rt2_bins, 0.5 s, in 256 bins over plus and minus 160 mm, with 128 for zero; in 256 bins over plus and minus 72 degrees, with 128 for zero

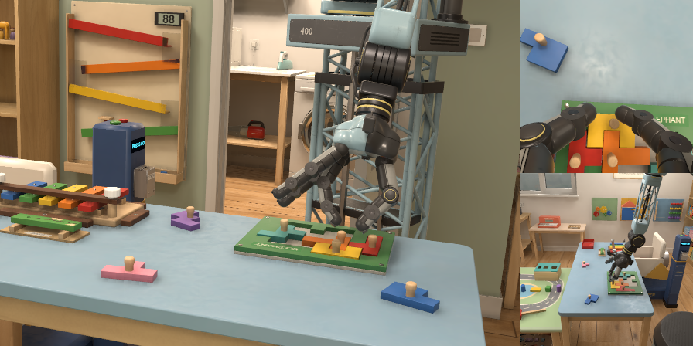R 591 345 89, 45 10 -89, 40 -91 10, 22, tips 0 -25 176, 30 121 161, 0 21 178, -30 120 161. Camera 1534 885 388, -77 -60 -21, -62 78 6

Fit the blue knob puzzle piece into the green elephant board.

0 163 215 129 129 126 181 216 128 128 128 128 128 127 128 129 128 128 129 128
